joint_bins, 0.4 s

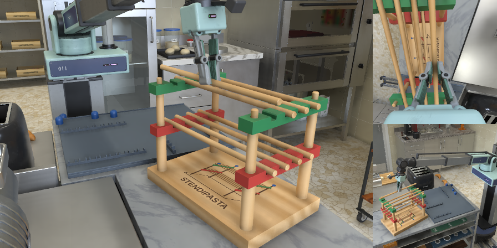R joints -8 101 284 284 1 -89 -6, 1095 143 284, 20 4 -98, 24 -97 1, 11. Torso joints 701. Base. Camera 1680 -160 437, -86 37 -36, 40 92 0

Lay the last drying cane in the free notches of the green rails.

128 128 128 128 128 128 128 0 128 128 128 128
